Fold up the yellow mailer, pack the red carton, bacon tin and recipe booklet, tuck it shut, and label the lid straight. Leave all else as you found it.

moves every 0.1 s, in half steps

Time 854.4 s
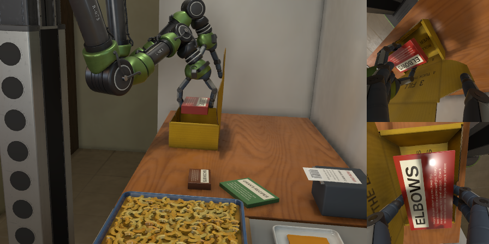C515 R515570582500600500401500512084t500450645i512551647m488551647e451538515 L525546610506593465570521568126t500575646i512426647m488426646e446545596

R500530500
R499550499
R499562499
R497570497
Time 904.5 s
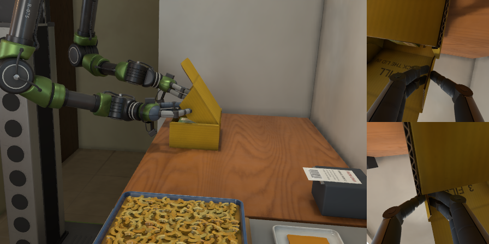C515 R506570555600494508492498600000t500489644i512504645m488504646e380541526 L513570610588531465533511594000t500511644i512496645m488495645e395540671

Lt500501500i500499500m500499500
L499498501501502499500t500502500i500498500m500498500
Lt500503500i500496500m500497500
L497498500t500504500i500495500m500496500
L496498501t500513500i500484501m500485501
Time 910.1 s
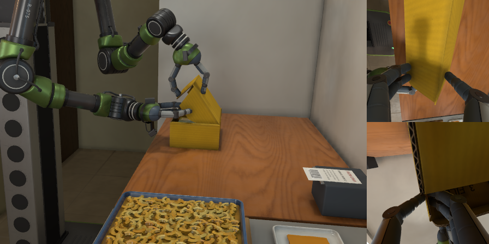C515 R506570555600494508492498600001t500487645i512505645m488506646e380541526 L508556564513599498598486486066t500542646i512459647m488460646e435541629

Rt500497500i500503500m500503500 Li500502500
Rt500496500i500504500m500504500 Lt500499500
Rt500492500i500511501m500512500 Li500502500
Rt500495500i500511501 Lt500499499m500501500
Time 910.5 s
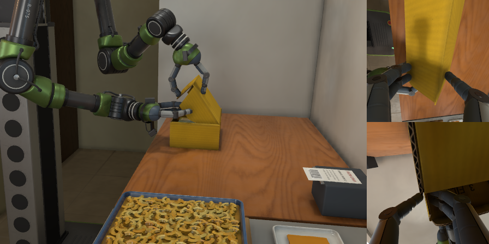C515 R506570555600494508492498600015t500481645i512512645m488513646e380541526 L508556564514599498598486486066t500542646i512459647m488460646e435541629

Ri500509501 Li500502500
Rt500500501i500505501
R496500501 Lm500501501
R475502503500494500500 Lt500498500
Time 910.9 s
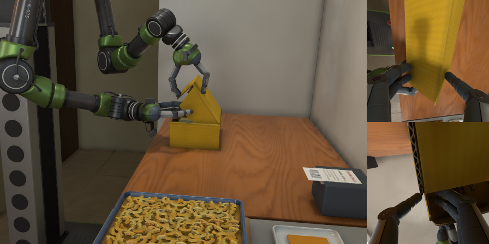C515 R506570555600494508492498600022t500480645i512518646m488518646e380541526 L508556564513599498598486486066t500542645i512460647m488460647e435541629

R452506504500488500500
R442508500500486503500 Lm500501500
R446508495503490506500
R460504481511496511500
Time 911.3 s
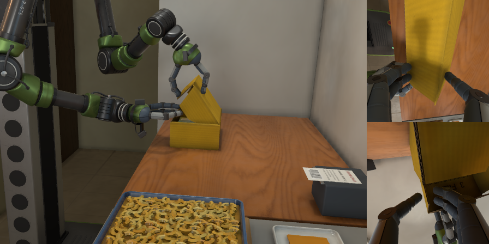C515 R497572554599496515485497599022t500480646i512518646m488519646e374538521 L508556564514599498598486486065t500542645i512460647m488460647e435541629

R471502467520504519500
R481500451532508531500
R486498442540510539500 Li500502499
R498496442545506546500
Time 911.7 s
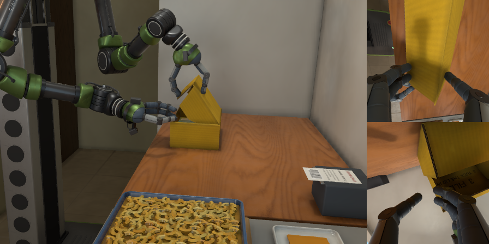C515 R493573545599513511492475597022t500480646i512518646m488519646e365534520 L508556564514599498598486486065t500542645i512460646m488460647e435541629

R512492447543500547500
R529488456539494546500 Lm500500499
R545486463533488543500 Li500501500
R559486468530484543500
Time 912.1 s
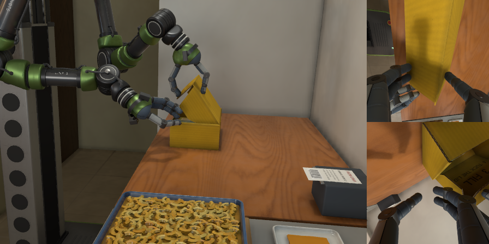C515 R499572537591536520499453588022t500480646i512518646m488519646e360534538 L508556564514599498598486486065t500542645i512460646m488459646e435541629

R577490472529476548500
R597494477532468553500
R612498485531460557500 Lt500498501i500501501
R619502492529458559500
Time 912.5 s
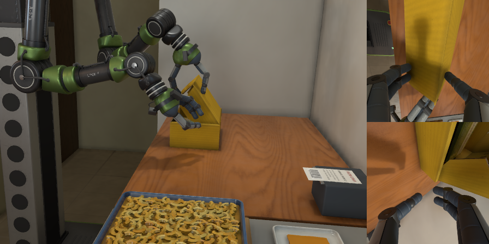C515 R515572534571555543501438578022t500480646i512518646m488519646e388544545 L508556564514599498598486486065t500541646i512459646m488459646e435541629

R617508502524456556500 Lm500501501
R613514512516458552500
R601518528509462545500 Lt500499500
R590524542505466538500
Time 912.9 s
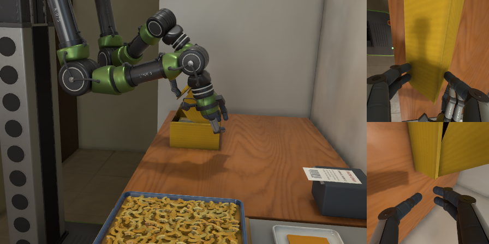C515 R534575537539567563503431572022t500480646i512518646m488519646e426542536 L509556564514599498598486486065t500541646i512459647m488459647e435541629

R573532557503472531500 Lt500499499i500503500
R556540566500476525500 Lm500502500
R535546567502482518500
R518550565503488511500
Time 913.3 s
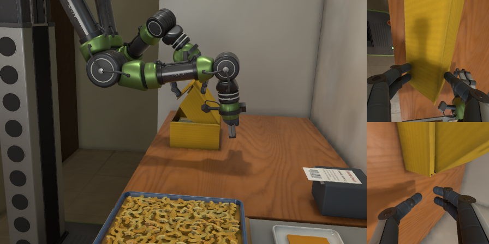C515 R543583547520570568503430571022t500480646i512518646m488519646e446535535 L508556564514599498598486486065t500541645i512459647m488459647e435541629

R502546552504494507500 Lt500499500
R491538538504498501500
R479526524506500500500 Lt500499500
R471518519 Lt500499500
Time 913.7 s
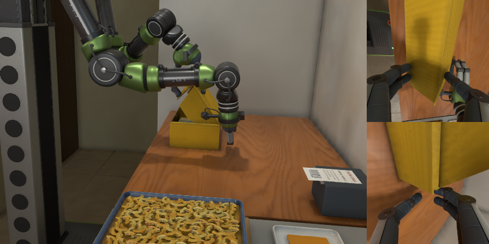C515 R541589554517568571503428569022t500480646i512518646m488519646e447535536 L508556564514599498598486486065t500541645i512460647m488460647e435541629

R475508512504500499500 Lt500499500
R485504507 Lt500499500
Lt500499500
R499498501500500500500 Lt500499500m500501499
hold
Lt500499500i500501500
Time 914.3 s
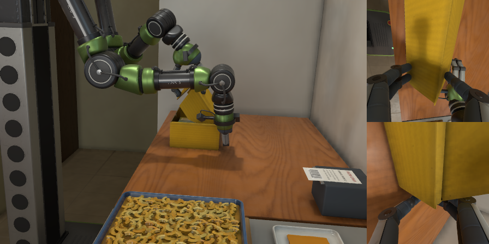C515 R539590555517567572503427568022t500480646i512518646m488519646e444537537 L508556564514599498598486486065t500541645i512460647m488460646e435541629

L499508501500500497500t500499500
L497518503500500494500t500499500
L496528504500500492500t500499500
L497532506498500490500t500500501m500500501
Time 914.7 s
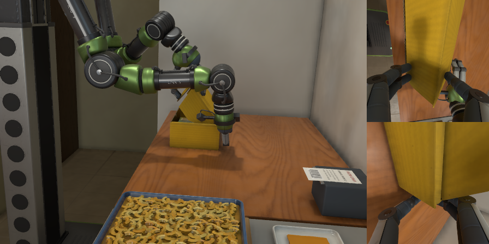C515 R539590555517567572503427568022t500480646i512518646m488519646e444537537 L508558564516599498598484487065t500541645i512460647m488460646e433541630

L497532506498500490500t500500501
L497532506498500490500t500499500
L496532504498500490500t500499499
L497530503497500489500
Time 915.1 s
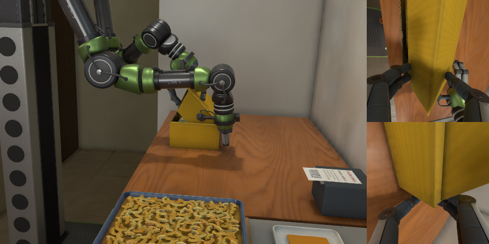C515 R539590555517567572503427568022t500480646i512518646m488519646e444537537 L508563565522598497597478487066t500542646i512459647m488459647e430543633

L497528503498500487500
L494528503498500487500
L493524504498500487500
L492522503498500487500t500498500m500502500
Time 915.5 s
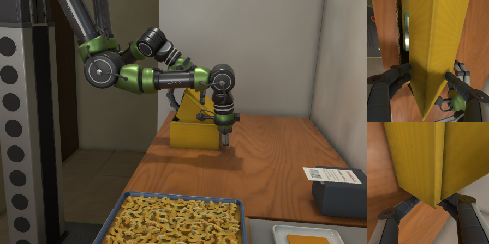C515 R539590555517567572503427568022t500480646i512518646m488519646e444537537 L508567565529596496595471487066t500542645i512459647m488459647e427544637

L492518503498500487500
L489516503500500489500
L489514503t500498501
L486512503500500497500
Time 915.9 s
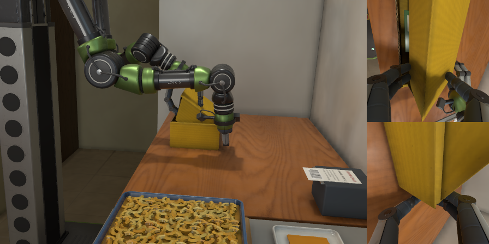C515 R539590555517567572503427568022t500480646i512518646m488519646e444537537 L506569565535594496593465488067t500543645i512459647m488459647e424544640

L485510504500500503500t500498501
L482506505500500506500t500495500i500503500m500503500
L485504504t500491499i500505499m500504499
L489502503500500506500i500504500m500504500
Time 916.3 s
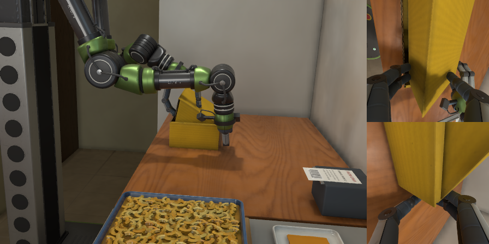C515 R539590555517567572503427568022t500480646i512518646m488519646e444537537 L504570566534594496593466488070t500546646i512459647m488459647e423544641

hold
hold
hold
L490506502502500513500t500495500i500502500m500502500
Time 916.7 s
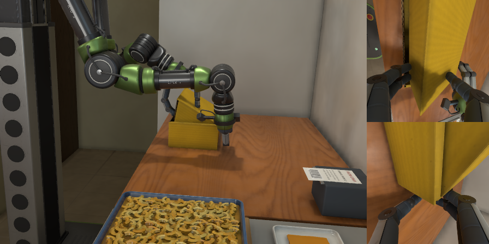C515 R539590555517567572503427568022t500480646i512518646m488519646e444537537 L504570566533594495594467488067t500544645i512460647m488460647e423544641

L486510503503500523500t500499500i500501500m500501500
L485514504505500530500t500501500i500499500m500499500
L486514503505500530500t500502500i500497500m500497500
L486516503505500530500t500502500i500496500m500496500
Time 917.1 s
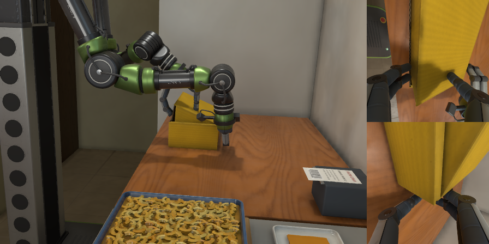C515 R539590555517567572503427568022t500480646i512518646m488519646e444537537 L502572566519598497597481487072t500547645i512459647m488459647e426544638

L486518503503500528500t500504500i500493500m500493500
L486518503503500525500t500511501i500487500m500487500
L487516504503500520500t500511501
L489514503503500514500t500510500
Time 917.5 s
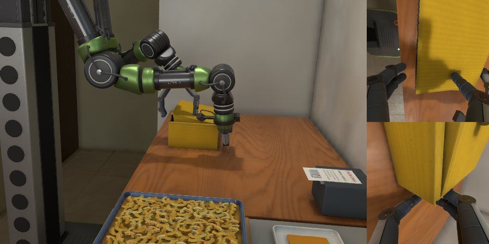C515 R539590555517567572503427568022t500480646i512518646m488519646e444537537 L499575566505600499599495487093t500557646i512447647m488447647e429543635

L489514503502500510500t500506499
L492512503
L493512502t500501500
L496508501500500503500t500499500
